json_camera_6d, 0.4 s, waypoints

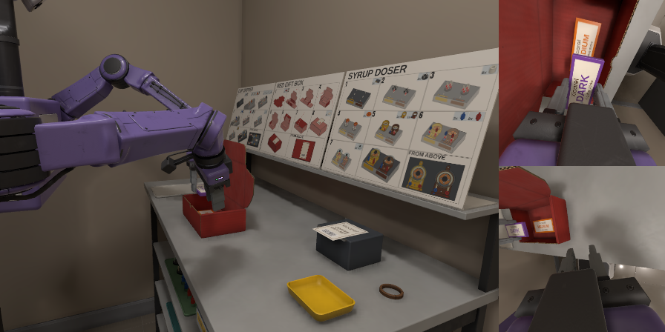R -83 83 729, 2 78 63, 47 55 -69, 28. L -158 72 1016, -2 98 18, -90 6 -43, 48. Base. Camera 1225, 2 -98 -18
{"right": {"position": [-0.083, 0.083, 0.729], "rotation": [0.883, -0.313, 0.350, 0.469, 0.549, -0.692], "gripper": 0.028}, "left": {"position": [-0.158, 0.072, 1.016], "rotation": [0.433, 0.171, -0.885, -0.901, 0.062, -0.429], "gripper": 0.048}, "base": [0.000, 0.000, 0.000]}

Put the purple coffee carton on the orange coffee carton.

{"right": {"position": [-0.083, 0.084, 0.729], "rotation": [0.883, -0.312, 0.351, 0.469, 0.550, -0.691], "gripper": 0.028}, "left": {"position": [-0.129, 0.135, 0.981], "rotation": [0.420, 0.170, -0.892, -0.908, 0.065, -0.415], "gripper": 0.038}, "base": [0.000, 0.000, -0.001]}
